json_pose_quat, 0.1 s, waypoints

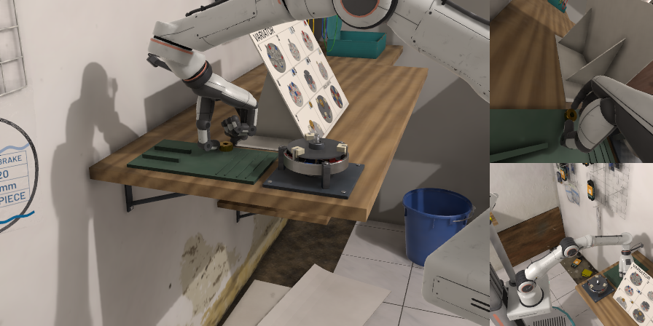R 760 12 12, 0 0 -100, -16 -99 0, 16, tips 24 40 154, 25 93 157, 9 62 106, -14 57 94, -31 56 85. Base. Camera -137 880 473, 65 -67 -37, -72 -69 -1
{"arm": {"position": [0.760, 0.012, 0.012], "rotation": [0.001, 0.997, -0.079, -0.001], "gripper": 0.016, "thumb": [0.024, 0.040, 0.154], "index": [0.025, 0.093, 0.157], "middle": [0.009, 0.062, 0.106], "ring": [-0.014, 0.057, 0.094], "little": [-0.031, 0.056, 0.085]}, "base": [0.000, 0.000, 0.000]}

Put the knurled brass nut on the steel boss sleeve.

{"arm": {"position": [0.760, 0.012, 0.008], "rotation": [0.001, 0.997, -0.081, -0.002], "gripper": 0.015, "thumb": [0.024, 0.042, 0.154], "index": [0.025, 0.092, 0.157], "middle": [0.009, 0.061, 0.105], "ring": [-0.014, 0.057, 0.093], "little": [-0.030, 0.056, 0.084]}}
